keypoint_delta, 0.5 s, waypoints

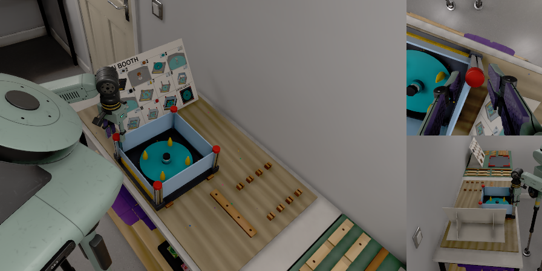R -240 861 759, 0 100 0, -87 0 49, 43. Base. Camera 1023, 7 74 67, 100 -9 0

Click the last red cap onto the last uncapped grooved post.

R499449487541500477458500523 B500500500
